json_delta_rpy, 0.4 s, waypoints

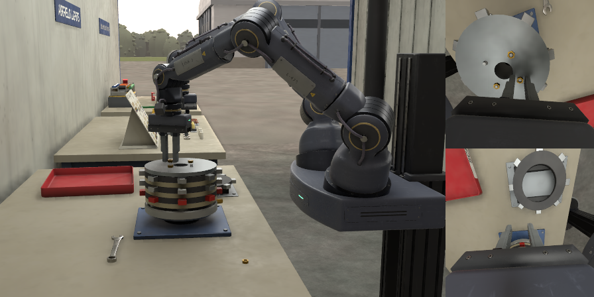R 488 -297 1038, 0 1 -100, -100 0 0, 33. L 518 -72 1001, 0 0 -100, 92 -38 0, 19. Base. Camera 520 1378 1289, -10 -98 -18, -99 10 0

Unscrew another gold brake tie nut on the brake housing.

{"right": {"position": {"x": 0.0, "y": -0.1, "z": -0.1}, "rotation": {"roll": 0.0, "pitch": 0.1, "yaw": -0.1}}, "left": {"position": {"x": 0.6, "y": -0.6, "z": -0.4}, "rotation": {"roll": 0.0, "pitch": 0.2, "yaw": -54.2}}, "base": {"forward": -0.3, "left": -0.2, "turn_left": 0.0}}
